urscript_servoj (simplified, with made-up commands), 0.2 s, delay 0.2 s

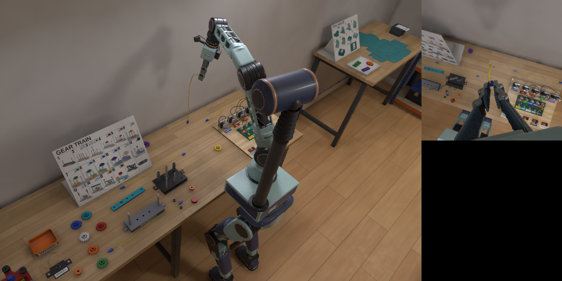R joints -30 20 -53 77 25 84 -54, 542 -38 457, 16 10 -98, 55 -84 0, 11. Torso joints 394. Base. Camera -479 892 1384, 49 -51 -71, -65 -76 9
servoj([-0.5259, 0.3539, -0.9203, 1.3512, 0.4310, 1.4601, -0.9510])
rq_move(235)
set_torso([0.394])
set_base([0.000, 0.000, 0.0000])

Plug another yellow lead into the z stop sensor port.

servoj([-0.5295, 0.3348, -0.9247, 1.3688, 0.4176, 1.4570, -0.9568])
rq_move(255)
